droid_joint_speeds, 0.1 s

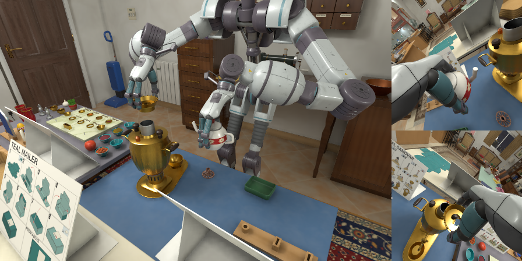R joints 72 39 -54 116 43 -90 51, 684 -90 323, -1 1 -100, 99 16 -1, 87, tips 21 4 153, 31 113 155, 6 112 154. L joints 54 47 -48 125 28 -93 64, 624 187 224, 0 0 -100, -99 -16 0, 98, tips 22 1 155, 30 -119 157, 6 -115 155. Torso joints 530. Base. Camera 1222 634 662, -66 -57 -49, -64 77 -4

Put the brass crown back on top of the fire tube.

[0.09, -0.34, -0.12, -0.40, -0.17, 0.05, -0.06, 0.39, 0.000, 0.000, 0.000, 0.000, 0.000, 0.000, 0.000, 0.000, 0.000, 0.03, -0.02, 0.01, 0.00, 0.01, -0.03, -0.01, 0.30, 0.000, 0.000, 0.000, 0.000, 0.000, 0.000, 0.000, 0.000, 0.000, -0.001, 0.000, 0.000, 0.00]
